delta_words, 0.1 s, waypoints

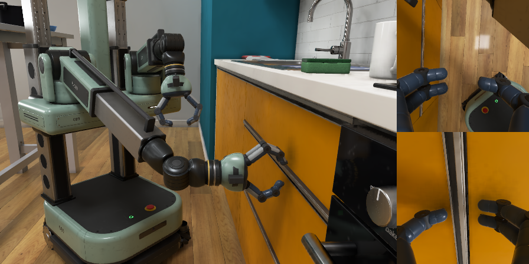R 198 261 627, 100 0 4, 0 -100 0, 41, tips 0 -30 131, 12 28 132, -12 28 132. L -51 206 835, 11 94 -31, -99 10 -5, 40, tips 0 29 130, 12 -28 131, -12 -28 131. Camera 902, 0 26 97, 100 -1 0

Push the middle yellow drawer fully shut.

R left 73 near 3 tipaway 0 open 9t500495500i500505500m500505500 L right 0 close 1t500500500i500500500m500500500
